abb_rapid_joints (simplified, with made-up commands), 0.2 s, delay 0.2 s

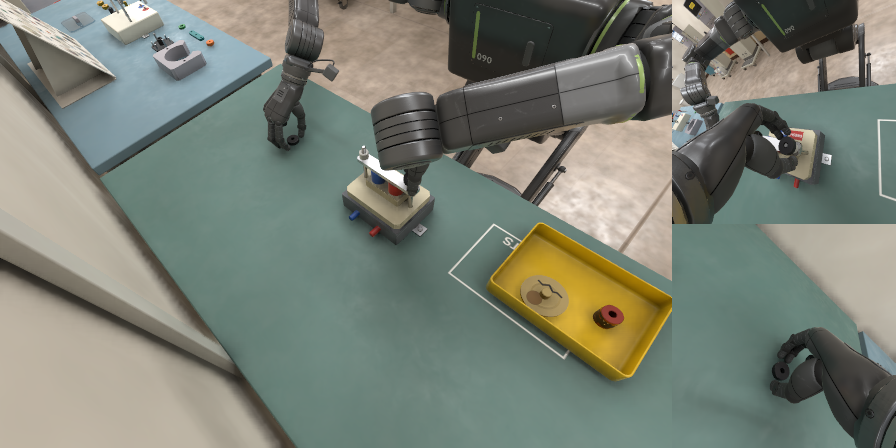R joints 119 77 -114 126 -121 60 -121, 471 -314 15, 0 0 -100, 100 0 0, 37, tips 15 21 125, 24 73 125, 7 72 125, -10 40 66, -22 39 59. L joints 131 18 -123 74 -18 86 78, 471 56 143, -1 0 -100, 79 62 0, 35, tips 15 -22 125, 24 -71 126, 6 -72 126, -10 -40 66, -21 -39 60. Torso joints 177. Base. Camera 795 287 606, -31 -47 -83, -71 69 -13
T_ROB_R: MoveAbsJ [118.8,77.0,-114.1,126.0,-121.4,60.1,-121.2], v10, fine, tool0;
T_ROB_R: g_MoveTo 36.8;
T_ROB_R: Set_thumb [15.2,20.7,124.7];
T_ROB_R: Set_index [24.1,72.7,125.1];
T_ROB_R: Set_middle [6.7,72.4,125.2];
T_ROB_R: Set_ring [-9.7,40.1,65.7];
T_ROB_R: Set_little [-21.6,38.9,59.4];
T_ROB_L: MoveAbsJ [131.2,18.0,-122.5,74.5,-18.3,86.2,78.0], v10, fine, tool0;
T_ROB_L: g_MoveTo 34.8;
T_ROB_L: Set_thumb [14.9,-21.7,124.8];
T_ROB_L: Set_index [23.8,-71.2,125.7];
T_ROB_L: Set_middle [6.2,-71.8,125.9];
T_ROB_L: Set_ring [-10.1,-40.1,65.9];
T_ROB_L: Set_little [-21.3,-38.6,59.8];
Set_torso [176.6];
Set_base [0.0,0.0,0.0];

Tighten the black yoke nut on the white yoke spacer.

T_ROB_R: MoveAbsJ [118.8,77.0,-114.1,125.9,-121.3,60.1,-121.3], v10, fine, tool0;
T_ROB_R: g_MoveTo 37.1;
T_ROB_R: Set_thumb [15.2,20.4,124.6];
T_ROB_R: Set_middle [6.7,71.9,125.1];
T_ROB_R: Set_ring [-9.8,40.2,65.8];
T_ROB_R: Set_little [-21.0,39.6,58.6];
T_ROB_L: MoveAbsJ [142.3,29.7,-129.5,97.1,-21.8,50.0,119.7], v500, fine, tool0;
T_ROB_L: g_MoveTo 35.2;
T_ROB_L: Set_thumb [14.8,-21.9,124.8];
T_ROB_L: Set_index [23.6,-71.5,125.7];
T_ROB_L: Set_middle [6.1,-71.9,125.9];
T_ROB_L: Set_ring [-10.1,-40.0,65.8];
T_ROB_L: Set_little [-20.5,-38.8,59.4];
Set_base [-0.1,0.0,0.0];
